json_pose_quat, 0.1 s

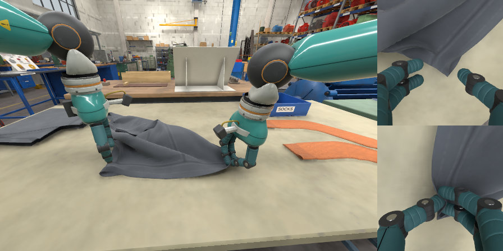R 466 -144 22, 14 6 -99, 92 37 16, 0, tips 0 -2 141, 12 6 144, -12 6 144. L 487 179 63, 3 1 -100, -87 -48 -3, 44, tips 0 31 146, 12 -29 147, -12 -29 146. Base. Head -4 27. Camera 200 -6 270, 89 -6 -45, -7 -100 0
{"right": {"position": [0.466, -0.144, 0.022], "rotation": [0.042, 0.557, 0.826, 0.067], "gripper": 0.000, "thumb": [0.000, -0.002, 0.141], "index": [0.012, 0.006, 0.144], "middle": [-0.012, 0.006, 0.144]}, "left": {"position": [0.487, 0.179, 0.063], "rotation": [0.011, -0.861, 0.508, -0.009], "gripper": 0.044, "thumb": [0.000, 0.031, 0.146], "index": [0.012, -0.029, 0.147], "middle": [-0.012, -0.029, 0.146]}, "base": [0.000, 0.000, 0.000], "head": [-0.070, 0.471]}

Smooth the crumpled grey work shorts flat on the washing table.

{"right": {"thumb": [0.000, 0.016, 0.129], "index": [0.012, -0.011, 0.135], "middle": [-0.012, -0.012, 0.135]}, "left": {"position": [0.489, 0.181, 0.064], "rotation": [0.006, -0.899, 0.439, -0.006], "index": [0.012, -0.031, 0.147], "middle": [-0.012, -0.030, 0.146]}}
